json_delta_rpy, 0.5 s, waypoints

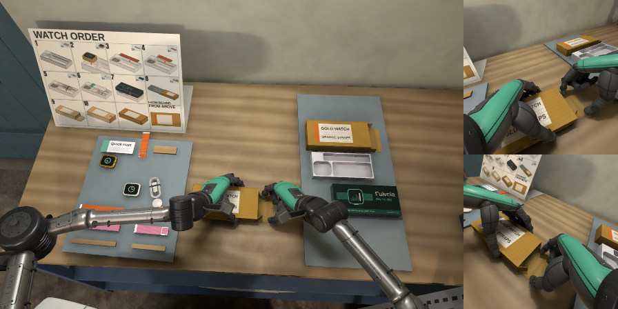R 496 -218 21, -12 41 -91, 96 28 0, 34, tips 15 13 124, 15 80 125, 6 44 74, -10 40 67, -21 39 60. L 508 -132 28, -5 -48 -88, -100 10 0, 85, tips 15 7 124, 21 -93 125, 4 -93 126, -13 -92 122, -28 -99 105. Base. Camera 186 -154 907, 47 4 -88, 6 -100 -2

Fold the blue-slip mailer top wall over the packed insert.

{"right": {"position": {"x": 2.2, "y": -38.7, "z": -1.8}, "rotation": {"roll": 10.1, "pitch": 3.2, "yaw": -16.6}, "thumb": {"thumb_x": 0.4, "thumb_y": 1.1, "thumb_z": -0.2}, "index": {"index_x": 0.3, "index_y": 0.6, "index_z": 0.0}, "middle": {"middle_x": 0.0, "middle_y": 0.0, "middle_z": -0.6}, "ring": {"ring_x": -0.1, "ring_y": 0.1, "ring_z": 0.4}, "little": {"little_x": -0.5, "little_y": 0.0, "little_z": -0.2}}, "left": {"position": {"x": 0.6, "y": 0.6, "z": 0.2}, "rotation": {"roll": -0.1, "pitch": 0.4, "yaw": 0.3}, "grip": 0.73, "thumb": {"thumb_x": -1.4, "thumb_y": -39.0, "thumb_z": 0.0}, "index": {"index_x": -0.2, "index_y": 21.4, "index_z": 0.0}, "middle": {"middle_x": 0.1, "middle_y": 12.5, "middle_z": -1.5}, "ring": {"ring_x": 0.4, "ring_y": 6.9, "ring_z": 0.1}, "little": {"little_x": -0.6, "little_y": 2.3, "little_z": 1.1}}, "base": {"forward": 0.1, "left": 0.2, "turn_left": 0.0}}
